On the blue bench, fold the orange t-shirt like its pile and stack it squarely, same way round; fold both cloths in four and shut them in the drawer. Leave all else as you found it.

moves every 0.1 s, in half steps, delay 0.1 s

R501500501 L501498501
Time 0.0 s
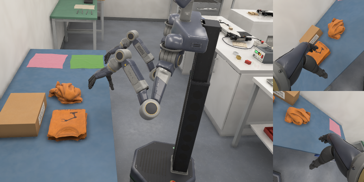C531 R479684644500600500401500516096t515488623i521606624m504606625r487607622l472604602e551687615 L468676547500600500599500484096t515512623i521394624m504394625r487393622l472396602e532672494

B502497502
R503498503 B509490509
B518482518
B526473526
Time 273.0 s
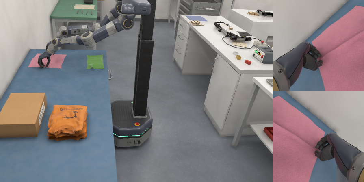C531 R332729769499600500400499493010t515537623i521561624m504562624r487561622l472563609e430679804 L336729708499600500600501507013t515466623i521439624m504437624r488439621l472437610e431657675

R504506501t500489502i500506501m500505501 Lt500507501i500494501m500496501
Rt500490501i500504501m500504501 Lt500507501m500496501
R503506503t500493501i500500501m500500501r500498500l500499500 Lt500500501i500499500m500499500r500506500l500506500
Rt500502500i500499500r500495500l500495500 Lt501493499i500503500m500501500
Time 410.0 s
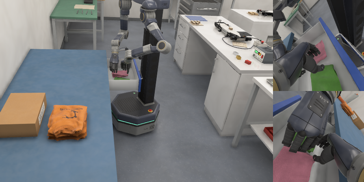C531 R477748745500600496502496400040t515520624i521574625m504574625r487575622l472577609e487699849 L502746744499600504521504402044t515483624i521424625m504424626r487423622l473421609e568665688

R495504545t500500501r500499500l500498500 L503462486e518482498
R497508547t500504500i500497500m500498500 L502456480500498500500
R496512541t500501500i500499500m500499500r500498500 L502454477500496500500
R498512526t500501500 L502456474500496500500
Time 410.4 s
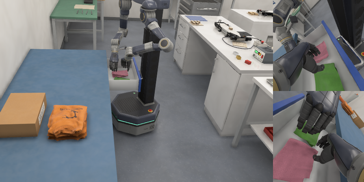C531 R475750754500600496502496400036t515522624i521572625m504572625r487574622l473575609e485696858 L502737739499600504523504403044t515483624i521424625m504424626r487423622l473421609e572659687

R502514513 L499458472500494500500
R501518504 L499460469500494500500
R500522503l500499500 L499460466500494500500
R501526501 L501462465500492500500e518478504
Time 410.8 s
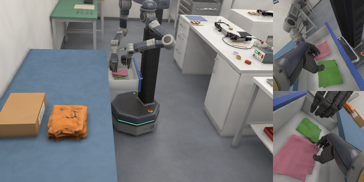C531 R475754755500600496502496400036t515521624i521572625m504572625r487573622l473575609e485696859 L502728732499600504527504404044t515483624i521424625m504424626r487423622l473421609e576653686

R501528501 L499464463500492500500e518480504
R501528501 L497468463500494500500e513482501
R501526501t500502500i500499500r500497500l500497500 L497474466500494500500
R501520501t500501500m500499500r500499500l500499500 L498482473
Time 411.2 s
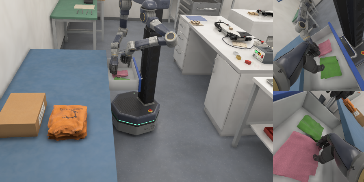C531 R475760755500600496502496400036t515521625i521572625m504572625r487572622l473574609e485696858 L501721723498600504533504406044t515483624i521424625m504424626r487423622l473421609e579648687

R501514501 L500488483499498499500
Rl500501500 L501494493499498499500
hold
L500498503
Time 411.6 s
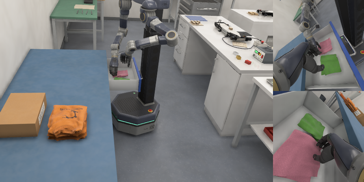C531 R476762755500600496502496400034t515522625i521571625m504572625r487571622l473574609e485696858 L501719721499600504534504406044t515483624i521424625m504424626r487423622l473421609e580647687

R500500503
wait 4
R501502501
hold
hold
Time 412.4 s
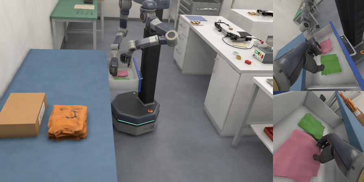C531 R476763756500600496502496400034t515522625i521571625m504572625r487571622l473574609e485696858 L501719721499600504534504406044t515483624i521424625m504424626r487423622l473421609e580647686

R500500503
Rt500498500i500502500m500502500r500503500l500502500
R501502501m500503500
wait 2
R499500501t500497500i500503500m500502500r500502500l500503500
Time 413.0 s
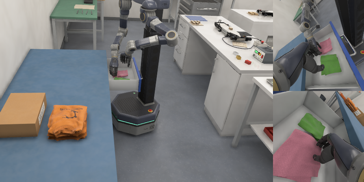C531 R476763755500600496502496400038t515521625i521573625m504574625r487574622l473575609e485696858 L501719721499600504534504406044t515483624i521424625m504424626r487423622l473421609e580647686

R500502500m500501500
Ri500502500
hold
Rt500496500i500504500m500502500r500502500l500502500
R500502503
Rt500495500i500504500
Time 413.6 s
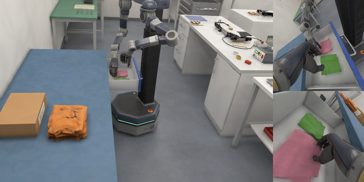C531 R476763755500600496502496400044t515518624i521576625m504577625r487577622l473580609e485696858 L501719721499600504534504406044t515483624i521424625m504424626r487423622l473421609e580647686

R501502501i501503500
Rt500494500i501505500m500502500r501502500l500502500
Rt500494500
Ri500504500m500503500r500502500
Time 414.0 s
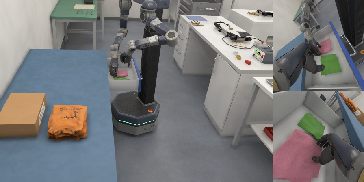C531 R476763755500600496502496400050t515515624i522580625m504578625r488579622l473581610e485697857 L501719721499600504534504406044t515483624i521424625m504424626r487423622l473421609e580647686

Rt501495500
R500502503i500499500m500501500
Rt501498500i500498500
Rt500504500m500499500r500496500l500496500
Rt500511500i499496500m500497500
Rt501517498i499493499m500496499r500496500
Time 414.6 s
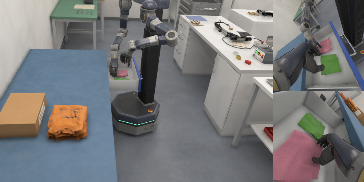C531 R476763755500600497502497400052t515513624i521580625m504579625r487578622l473580610e485697857 L501719721499600504534504406044t515483624i521424625m504424626r487423622l473421609e580647686

Rt501514498m500496499r500497500l500498500
Rt500507499i500496500m500496500r500496500l500496500
Rt500500501m500497500r500495500l500495500
Rt499497501r500496500l499495500
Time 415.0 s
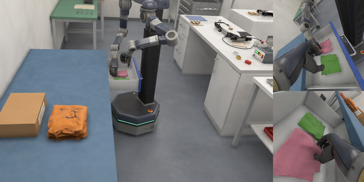C531 R476764755500600497502497400032t516527623i521574625m504574625r487573622l473576609e485697857 L501719721499600504534504406044t515483624i521424625m504424626r487423622l473421609e580647686

R501496501m500498500r500496500l499496500
R500488503
R499478501t500498500
R500462500r500499500l500499500
